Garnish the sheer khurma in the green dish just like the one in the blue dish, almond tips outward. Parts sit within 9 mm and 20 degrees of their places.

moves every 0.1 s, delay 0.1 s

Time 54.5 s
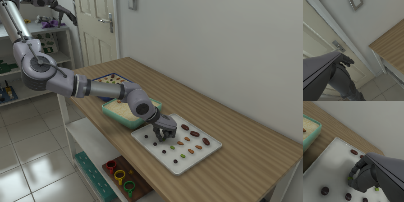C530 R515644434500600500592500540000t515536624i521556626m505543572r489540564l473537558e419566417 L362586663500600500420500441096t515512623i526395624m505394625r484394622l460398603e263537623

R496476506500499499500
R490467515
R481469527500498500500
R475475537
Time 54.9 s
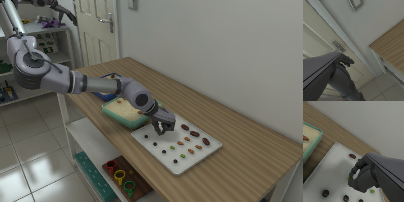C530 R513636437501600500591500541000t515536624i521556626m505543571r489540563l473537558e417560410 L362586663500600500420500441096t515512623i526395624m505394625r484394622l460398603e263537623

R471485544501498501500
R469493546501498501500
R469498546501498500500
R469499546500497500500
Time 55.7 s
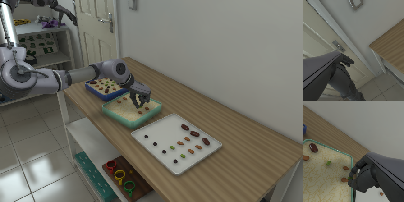C530 R490628473500600500589500546000t515536624i521556626m505543571r489540563l473537558e402572414 L361586663500600500420500441096t515512623i526395624m505394625r484394622l460398603e263537623

R474506539
R478509533500498500500
R486507520
R494504508
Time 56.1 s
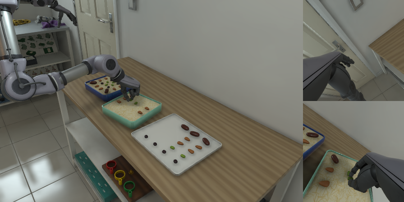C530 R479630490500600500587500549000t515536624i521556626m505543571r489540563l473537558e390586432 L361586663500600500420500441096t515512623i526395624m505394625r484394622l460398603e263537623

hold
hold
R501506500
R501512500
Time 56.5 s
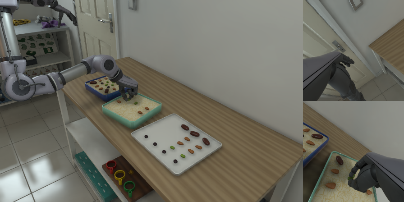C530 R477631492500600500587500549000t515536624i521556626m505543571r489540563l473537558e389588434 L361586663500600500420500441096t515512623i526395624m505394625r484394622l460398603e263537623

R501513500
R500510500t501503500
R500506500t500501500i500499500
R499504500t500500499i500501500
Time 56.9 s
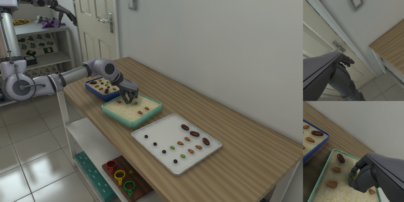C530 R478636492500600500587500549000t515536624i521556626m505543571r489540563l473537558e388589436 L361586663500600500420500441096t515512623i526395624m505394625r484394622l460398603e263537623

R500501500t500499500
Rt500499500i500501500
Rt500499500i500501500
Rt500497500i500504500
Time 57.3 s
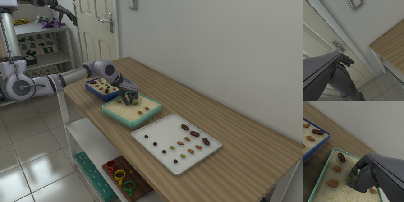C530 R477637492500600500587500549001t515535624i521558626m505543571r489540563l473537558e387589436 L361586663500600500420500441096t515512623i526395624m505394625r484394622l460398603e263537623

Rt500496500i500505500
Rt500498500i500503500
hold
hold
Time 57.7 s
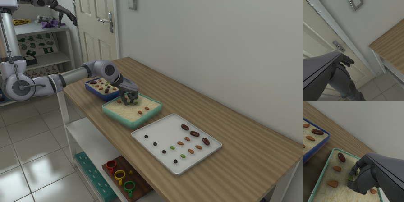C530 R477637492500600500587500549006t515532624i522562626m505543571r489540563l473537558e387589436 L361586663500600500420500441096t515512623i526395624m505394625r484394622l460398603e263537623

hold
R500499500
R500493500
R501486498500501500500t500499500i500501500m500500501r500500501l500500501
R506482485500505500500t500497500i500503500m500500502r500500502
R511482471500509500500i500502500m500500502r500500502l500500501
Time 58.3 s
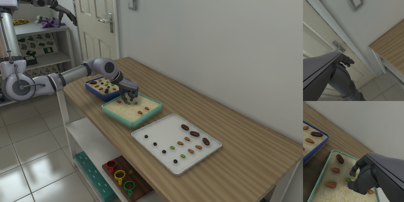C530 R478633491500600500588500548006t515531624i522562626m505543571r489540563l473537558e388588435 L361586663500600500420500441096t515512623i526395624m505394625r484394622l460398603e263537623

R516487459500513501500m500500502r500500502l500500501
R519492453500514500500
R520497451500515500500
R520499450500515500500
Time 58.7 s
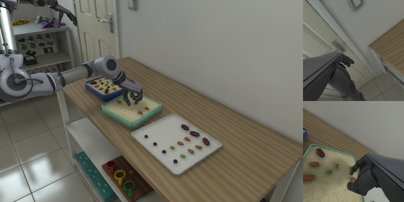C530 R484628474500600500595500531010t515529624i522564626m505543574r489540566l473537559e395578419 L362586663500600500420500441096t515512623i526395624m505394625r484394622l460398603e263537623

R520501451500515500500
R520502450500515500500
R519505453500515500500
R519508454500514500500
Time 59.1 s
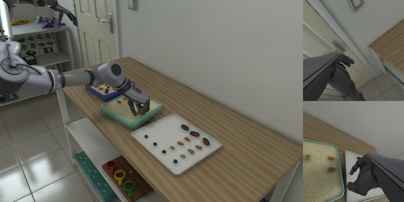C530 R493629453500600501599500510010t515529624i522564626m505543574r489540566l473537559e403562404 L361586663500600500420500441096t515512623i526395624m505394625r484394622l460398603e263537623

R515512462500512500500
R512514470499510499500
R506510485499506499500
R502505495
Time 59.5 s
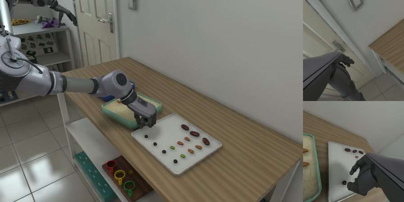C530 R498633439500600500600500494010t515529624i522564626m505543574r489540566l473537559e406558402 L361586663500600500420500441096t515512623i526395624m505394625r484394622l460398603e263537623

hold
hold
R500515501
R501529502
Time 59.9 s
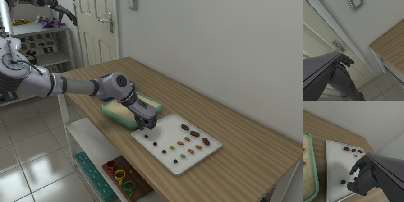C530 R499634438500600500600500493010t515529624i522564626m505543574r489540566l473537559e405559403 L361586663500600500420500441096t515512623i526395624m505394625r484394622l460398603e263537623

R499528504
R500516502t501502500i500498500
R500507499t500505500i499495500
R500503500t500505500i499495500
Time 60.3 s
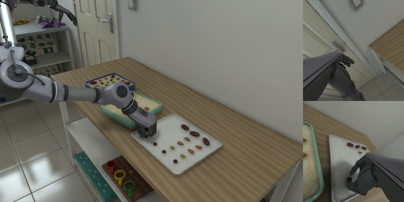C530 R499644439500600500600500493008t515530624i522563626m505543574r489540566l473537559e402569411 L361586663500600500420500441096t515512623i526395624m505394625r484394622l460398603e263537623

Rt500504500i499494500
Rt500504500i499494500
Rt500504500i499494500
Rt501502499i500496498
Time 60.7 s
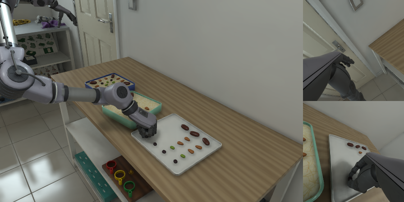C530 R499644439500600500600500493001t515534625i521557627m505543574r489540566l473537559e402570411 L362586663500600500420500441096t515512623i526395624m505394625r484394622l460398603e263537623

Rt501502499m500500499r500500499l500500499
Rm500500498r500500498
R500500500l500501498
R500494500m500500498r500500498
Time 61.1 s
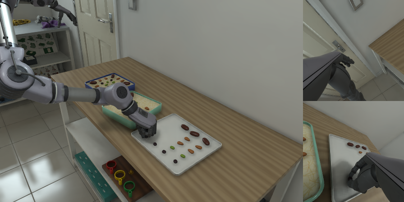C530 R499644439500600500600500493001t515534624i521557625m505543572r489540564l473537558e402570411 L361586663500600500420500441096t515512623i526395624m505394625r484394622l460398603e263537623

R499485501
R497475508500501500500
R495469518500503500500
R491470531500504500500
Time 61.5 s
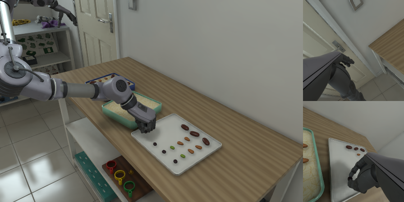C530 R498637441500600500600500492001t515534624i521557625m505543571r489540563l473538557e403566407 L361586663500600500420500441096t515512623i526395624m505394625r484394622l460398603e263537623

R488477539500504501500
R486486546500504501500
R486492549500505500500
R485497550500505500500
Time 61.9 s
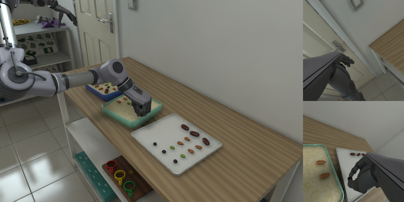C530 R493628457500600500599500486001t515534624i521557625m505543571r489540563l473538557e401571412 L361586663500600500420500441096t515512623i526395624m505394625r484394622l460398603e263537623

R484499549500504500500
R485500549500504500500
R485501549500504500500
R485503548500504500500
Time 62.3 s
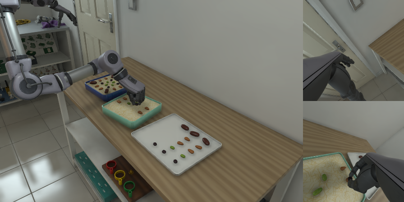C530 R487628478500600500598500479001t515534624i521557625m505543571r489540563l473538557e394588437 L361586663500600500420500441096t515512623i526395624m505394625r484394622l460398603e263537623

R486505545500504501500
R488507540500504501500
R491508533500503500500
R494506517
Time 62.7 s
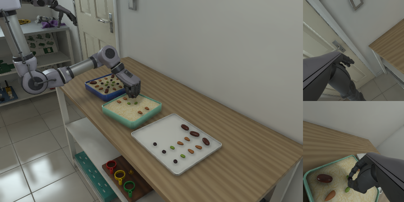C530 R482630496500600500597500474001t515534624i521557625m505543571r489540563l473538557e387595462 L361586663500600500420500441096t515512623i526395624m505394625r484394622l460398603e263537623

R497503506
hold
hold
R500507499
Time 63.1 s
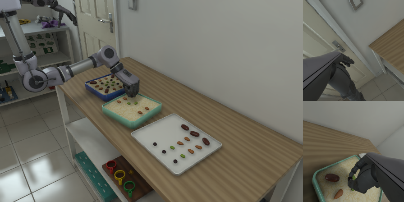C530 R481631499500600500596500473001t515534624i521557625m505543571r489540563l473538557e385595468 L361586663500600500420500441096t515512623i526395624m505394625r484394622l460398603e263537623

R500513499
R500514499
R500510500i500498500
R500506500t500501500i500499500
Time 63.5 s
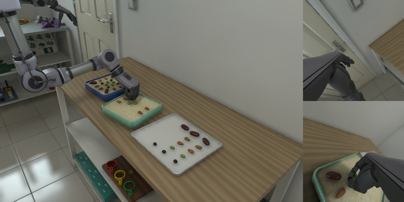C530 R481636499500600500596500473001t515534624i521557625m505543571r489540563l473538557e385595467 L361586663500600500420500441096t515512623i526395624m505394625r484394622l460398603e263537623

R500503500t500499500i500500499
Ri500501500
Rt500499500i500501500
Rt500499500i500501500
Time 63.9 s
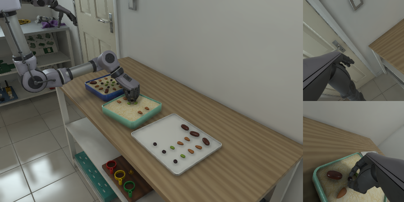C530 R481637499500600500596500473003t515533624i521558626m505543571r489540563l473538557e385595467 L361586663500600500420500441096t515512623i526395624m505394625r484394622l460398603e263537623

Rt500497500i500503500
Ri500504500
Rm500500502r500500502l500500501
Rl500499502
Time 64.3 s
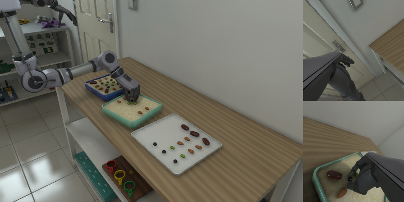C530 R481637499500600500596500473007t515530624i522561626m505543571r489540563l473538557e385595467 L361586663500600500420500441096t515512623i526395624m505394625r484394622l460398603e263537623

Ri500501500m500500502r500500502
R500499500m500500502
R500493500r500500501
R501486498t500499500i500502500
R508481484500496500500
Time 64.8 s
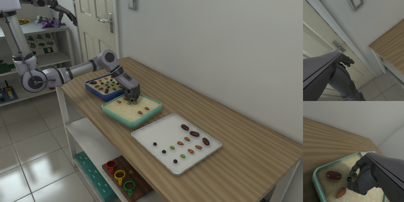C530 R481635499500600500596500473008t515530624i522563626m505543574r489540566l473537559e385595467 L361586663500600500420500441096t515512623i526395624m505394625r484394622l460398603e263537623

R515481467500491500500i500501500
R521487452500487500500
R523493448500486500500
R524496446500486500500
